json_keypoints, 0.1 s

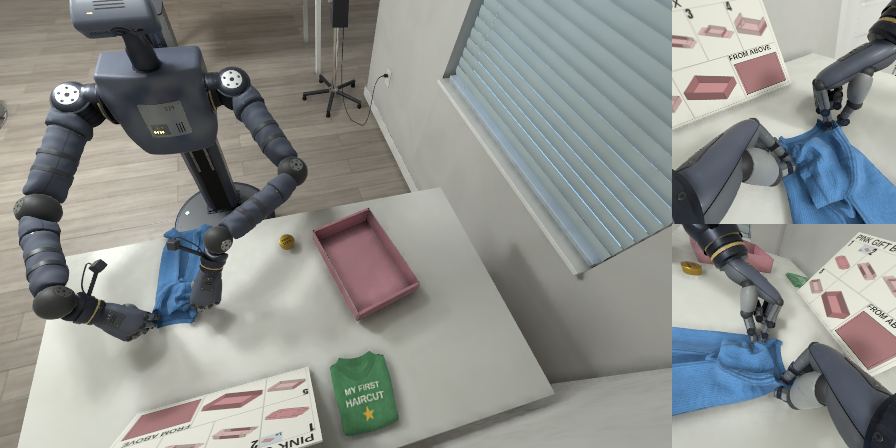R 669 -96 801, -19 20 -96, 62 79 4, 0, tips 14 39 125, 16 52 126, 6 45 63, -10 43 56, -22 42 51. L 654 10 797, -3 -44 -90, -99 14 -4, 0, tips 18 -39 125, 17 -53 126, 6 -44 64, -10 -41 57, -21 -40 52. Base. Camera 1004 294 1677, -50 17 -85, 24 97 5
{"right": {"points": [692.3, -119.7, 915.9, 662.9, -104.0, 800.2, 675.2, -88.2, 801.0], "thumb": [14.1, 38.8, 125.3], "index": [16.4, 52.1, 125.8], "middle": [6.4, 44.7, 62.8], "ring": [-9.7, 43.2, 55.7], "little": [-22.0, 41.6, 50.8]}, "left": {"points": [657.4, 63.2, 904.3, 643.9, 11.3, 796.4, 663.7, 8.5, 797.2], "thumb": [17.9, -38.8, 125.1], "index": [17.1, -53.0, 126.1], "middle": [6.4, -43.9, 63.7], "ring": [-9.6, -41.3, 57.2], "little": [-21.5, -40.5, 51.9]}, "base": [0.0, 0.0, 0.000]}

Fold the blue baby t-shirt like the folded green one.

{"right": {"points": [680.8, -118.6, 929.7, 660.8, -103.8, 811.9, 673.0, -88.0, 813.5], "thumb": [16.6, 60.3, 117.0], "index": [20.5, 32.0, 117.3], "middle": [6.4, 44.6, 62.8], "ring": [-9.8, 42.7, 55.8], "little": [-21.7, 41.5, 50.9]}, "left": {"points": [647.7, 63.0, 915.0, 641.5, 12.0, 806.0, 661.1, 8.7, 808.3], "thumb": [16.8, -59.9, 117.1], "index": [19.8, -32.4, 117.5], "middle": [6.4, -44.8, 63.1], "ring": [-10.6, -42.2, 56.4], "little": [-21.1, -40.6, 51.4]}}
